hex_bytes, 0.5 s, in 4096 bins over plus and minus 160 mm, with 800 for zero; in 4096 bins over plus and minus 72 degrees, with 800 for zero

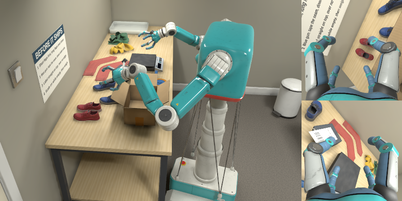R -40 736 1828, -87 49 12, 9 -9 99, 92, tips 0 -53 124, 52 0 123, 0 52 123, -52 0 123. L -218 730 1284, -76 48 43, 53 9 84, 92, tips 0 53 123, 52 0 123, 0 -53 123, -53 0 123. Base. Camera 997, 1 56 83, 100 -1 0

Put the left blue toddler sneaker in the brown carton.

8077F78028008008004428008008008008008008008008008008008007F97F47EE80080080043F8008008008008008008008008008008008008BE7A996F
